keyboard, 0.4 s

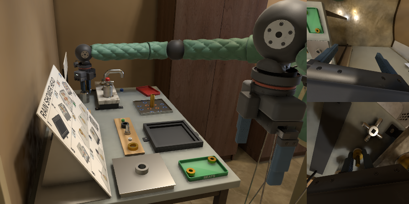R -338 463 1229, 0 100 0, 50 0 87, 26. L 192 240 362, 0 100 0, 9 0 -100, 110. Base. Camera 493, 2 38 92, 100 -5 0

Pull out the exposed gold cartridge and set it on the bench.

R> f6 x26
